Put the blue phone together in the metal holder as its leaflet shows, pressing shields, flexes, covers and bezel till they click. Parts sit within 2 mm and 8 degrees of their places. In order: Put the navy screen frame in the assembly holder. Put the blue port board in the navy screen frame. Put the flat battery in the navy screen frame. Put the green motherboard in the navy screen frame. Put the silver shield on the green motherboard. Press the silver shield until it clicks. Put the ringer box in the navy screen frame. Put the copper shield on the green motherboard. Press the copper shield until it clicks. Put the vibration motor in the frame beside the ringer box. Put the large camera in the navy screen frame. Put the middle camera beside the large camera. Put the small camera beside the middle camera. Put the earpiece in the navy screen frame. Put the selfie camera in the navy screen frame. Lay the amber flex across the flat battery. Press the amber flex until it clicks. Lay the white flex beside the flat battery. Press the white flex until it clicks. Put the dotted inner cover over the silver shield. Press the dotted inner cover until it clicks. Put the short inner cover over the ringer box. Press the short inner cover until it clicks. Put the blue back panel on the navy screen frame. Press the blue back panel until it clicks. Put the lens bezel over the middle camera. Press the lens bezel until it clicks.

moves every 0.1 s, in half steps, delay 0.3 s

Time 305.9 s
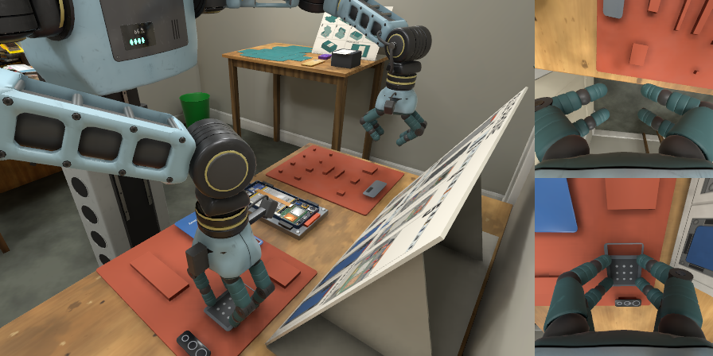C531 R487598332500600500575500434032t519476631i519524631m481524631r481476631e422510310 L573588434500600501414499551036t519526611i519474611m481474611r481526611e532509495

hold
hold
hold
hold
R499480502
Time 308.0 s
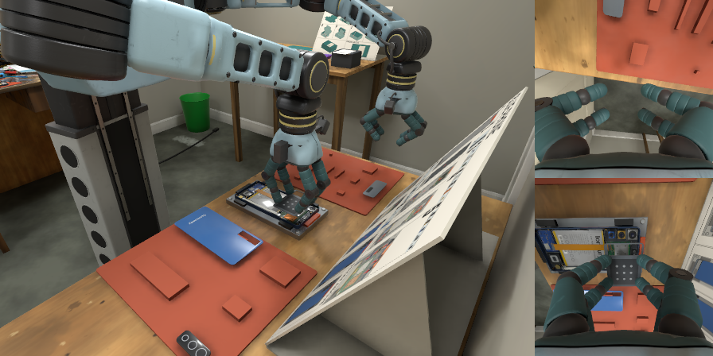C531 R513591382499600500576500435032t519476631i519524631m481524631r481476631e461511332 L573588435500600501414499551036t519526611i519474611m481474611r481526611e532508495

hold
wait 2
R497504496503498499500
R497508496
R497512496
R497510496
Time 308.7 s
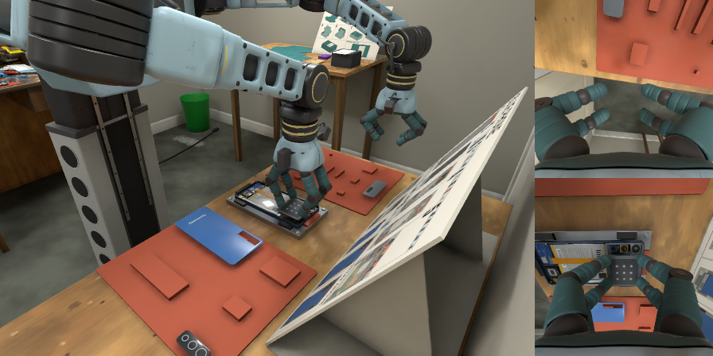C531 R514594384500600500576500435032t519476631i519524631m481524631r481476631e462512334 L573588435500600501414499551036t519526611i519474611m481474611r481526611e532508495

hold
R496504498
hold
hold
hold
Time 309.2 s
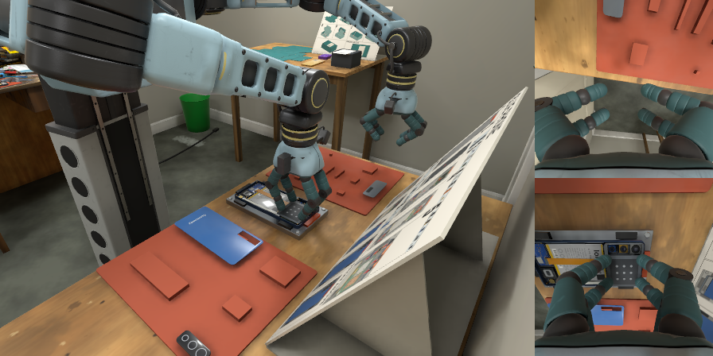C531 R514596383500600501577501436032t519476631i519524631m481524631r481476631e462513333 L573588435500600501414499551036t519526611i519474611m481474611r481526611e532508495

hold
Rt500503499i500495499m500496499r500504499
Rt500499500i500499500m500499500r500500499
Rt500497500i500502500m500502500r500497500
Ri500503500m500503500
hold
R498498499i500503500m500504500
R498494499m500504501
R498490499i500501500m500502501
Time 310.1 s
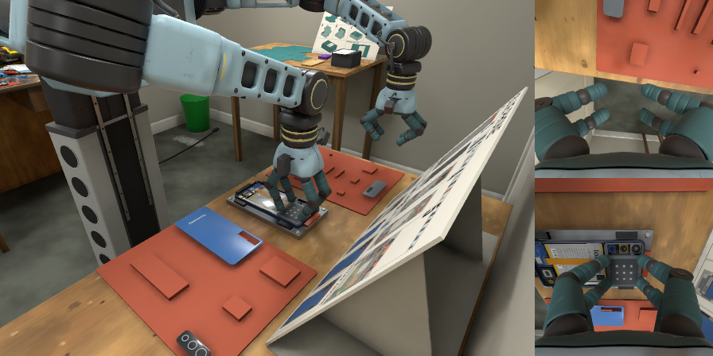C531 R514596383500600501577501436035t519474631i519525631m481525631r481474631e462513333 L573588435500600501414499551036t519526611i519474611m481474611r481526611e532508495

Rm500500501
Rm500499500
hold
hold
Rt500505500i500495500m500494500r500504500
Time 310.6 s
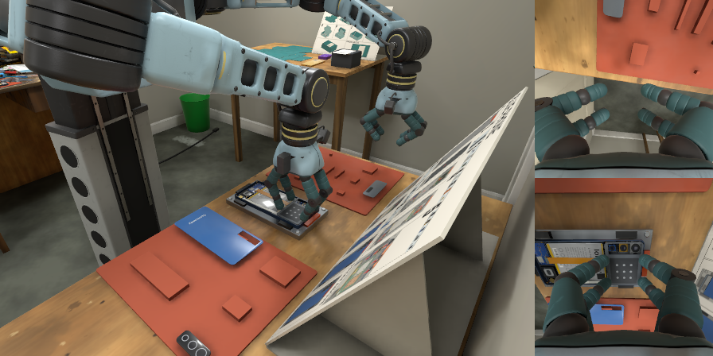C531 R514595383500600501577501436038t519473631i519527631m481528631r481474631e462512333 L573588435500600501414499551036t519526611i519474611m481474611r481526611e532508495

R500500500497500501500
Rr500504500
Rt500501500m500498500r500501500
R497498501t500504499i500493499m500493498r500506499
Rt500502500i500497500m500498500r500503500
R497502501t500506499i500492498m500490498r500508498
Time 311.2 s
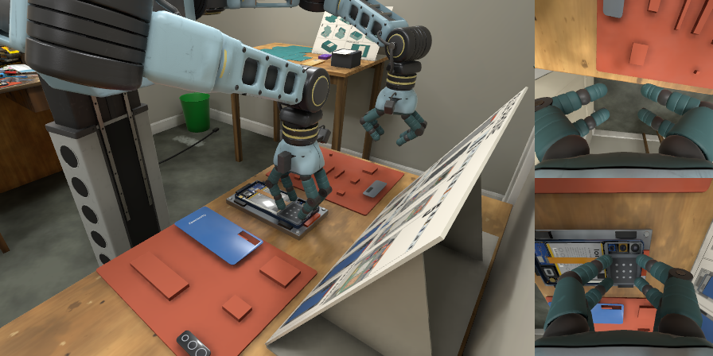C531 R514595383500600500577500436028t519478631i519523631m481522631r481477631e462512334 L573588435500600501414499551036t519526611i519474611m481474611r481526611e532508495

R498508499t500499500i500500501m500501500r500499500
R498512499t500499501r500499501
R498514499t500498501i500503501m500504501
R496516500
R496518500
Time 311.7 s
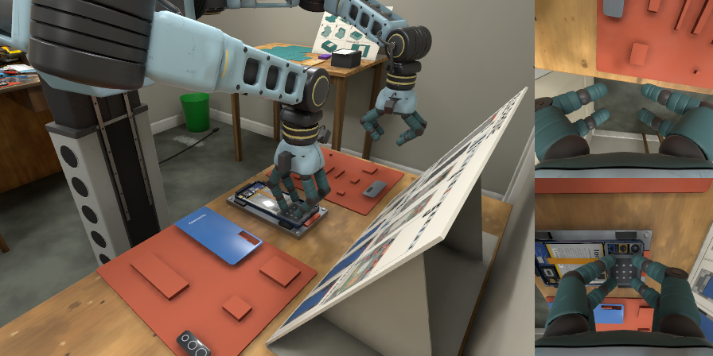C531 R514595383500600500577500436018t519482630i519517630m481516630r481483630e462513334 L573588435500600501414499551036t519526611i519474611m481474611r481526611e532508495

R496520498i500503501
Rt500498501i500503501r500498501
Rm500502501
Ri500504501r500497501
Rt500497501
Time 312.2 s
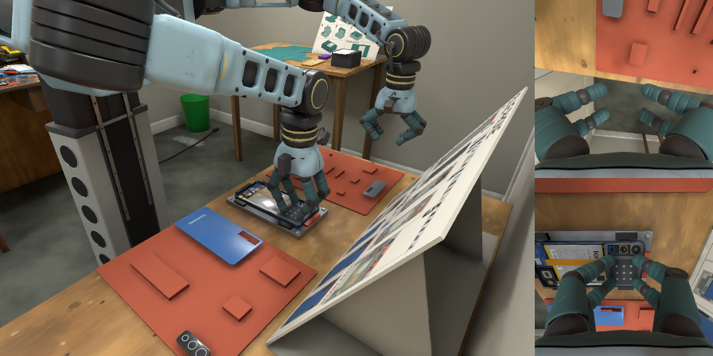C531 R514596383500600500577500436021t519481631i519518631m481519631r481481631e462513334 L572588435500600501414500551036t519526611i519474611m481474611r481526611e532508494

hold
Ri500505501
Rt500497501r500496501 Lt500505506i500495506m500495506r500505506
Lt500517516i500483516m500483516r500518516
Rt500496501i500506502m500503502r500496502 Lt500530520i500469520m500469520r500531520
Lt500533513i500469515m500469515r500531515
Rm500504502r500496502 Lt500523506i500474507m500475507r500525507
Ri500506502 Lt500511500i500486501m500486501r500514501
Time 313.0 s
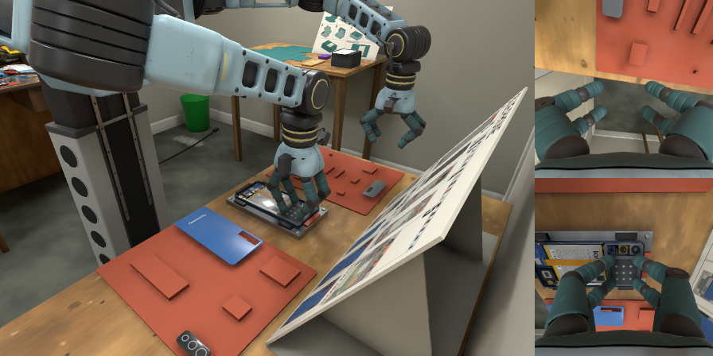C531 R514596383500600500577500436022t519481631i519519630m481519630r481481630e462513334 L572588435500600501414500551067t519543626i519459624m481459625r481541625e532509494

R496518498t500496502r500495502
Ri500507502 Lt500501500
R496514498t500489502i500513502m500511502r500489502 Lt500495500i500506500m500506500r500494500
R496498498t500474500i500528500m500526501r500474500 Lt500487500i500512500m500512500r500488500
R493478497500504500500t500471499i500531499m500530500r500470499 Lt500488500i500512500m500512500r500488500
R474452476500524500500i500528498m500530498r500473498 Lt500489500i500511500m500511500r500489500
